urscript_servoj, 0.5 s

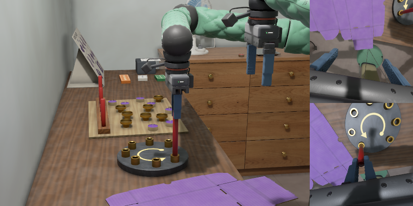R joints 98 19 -93 103 -83 88 -100, 689 111 173, 0 0 -100, 7 -100 0, 14. L joints 109 67 -82 133 113 -103 69, 517 293 324, 0 0 -100, 0 -100 0, 110. Torso joints 575. Base. Camera 843 1270 548, -8 -96 -28, -100 8 0
servoj([1.7141, 0.3337, -1.6153, 1.8004, -1.4478, 1.5404, -1.7473]) # right
rq_move(222) # right
servoj([1.9024, 1.1707, -1.4308, 2.3132, 1.9682, -1.8045, 1.1993]) # left
rq_move(0) # left
set_torso([0.575])
set_base([0.000, 0.000, 0.0000])

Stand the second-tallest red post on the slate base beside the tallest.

servoj([1.7146, 0.3330, -1.6149, 1.7996, -1.4463, 1.5419, -1.7475]) # right
rq_move(158) # right
set_base([0.000, 0.000, 0.0002])
